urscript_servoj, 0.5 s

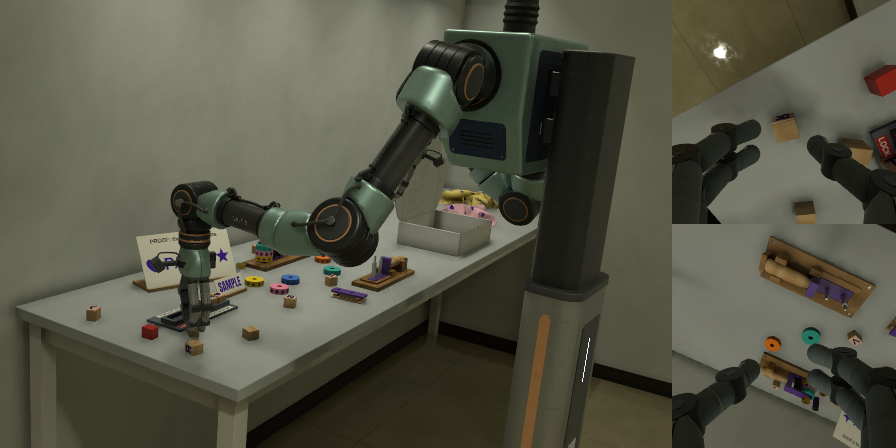R joints 5 21 132 17 -111 -107, 461 -300 1021, 41 -7 -91, -44 86 -27, 38, tips 0 -28 146, 12 27 147, -12 27 147. L joints 9 30 85 30 -95 152, 462 430 831, 0 0 -100, 90 -43 0, 37, tips 0 28 145, 12 -27 147, -12 -27 147. Torso joints 783. Base. Camera -508 1377 1346, 55 -80 -22, -81 -58 8
servoj([0.0812, 0.3631, 2.3100, 0.2912, -1.9345, -1.8759]) # right
rq_move(178) # right
set_thumb([0.000, -0.028, 0.146]) # right
set_index([0.012, 0.027, 0.147]) # right
set_middle([-0.012, 0.027, 0.147]) # right
servoj([0.1656, 0.5312, 1.4802, 0.5258, -1.6585, 2.6484]) # left
rq_move(179) # left
set_thumb([0.000, 0.028, 0.145]) # left
set_index([0.012, -0.027, 0.147]) # left
set_middle([-0.012, -0.027, 0.147]) # left
set_torso([0.783])
set_base([0.000, 0.000, 0.0000])

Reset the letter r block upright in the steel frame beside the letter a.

rq_move(177) # right
servoj([0.1734, 0.4884, 1.3722, 0.4811, -1.5697, 2.6104]) # left
set_base([0.000, 0.000, -0.0002])
